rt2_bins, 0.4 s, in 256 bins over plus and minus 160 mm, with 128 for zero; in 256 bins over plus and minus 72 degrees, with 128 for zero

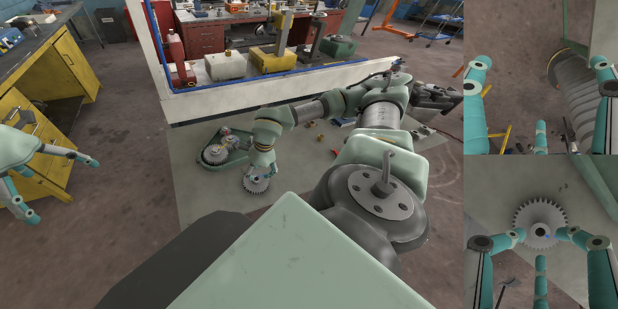R 291 -365 74, 0 0 -100, -2 -100 0, 49, tips 0 -33 146, 29 16 146, -28 16 146. L 494 121 280, 0 0 -100, 0 -100 0, 142, tips 0 82 147, 71 -41 147, -71 -41 147. Base. Head -41 50. Camera 84 -53 609, 49 -43 -76, -66 -75 0

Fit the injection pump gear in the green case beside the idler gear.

0 128 128 113 128 128 128 183 128 130 128 125 126 127 131 126 127 128 128 128 128 128 128 0 128 128 128 128 128 128 128 128 128 128 128 128 128 128
